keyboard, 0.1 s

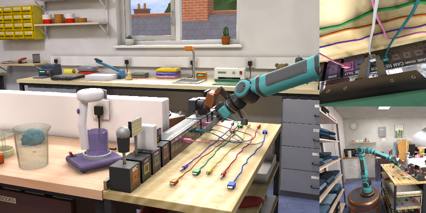R 201 420 1662, -65 71 28, -40 0 -92, 19. Base. Camera 471, 0 19 98, 100 3 0

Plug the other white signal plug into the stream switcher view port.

> a2 w1 x18
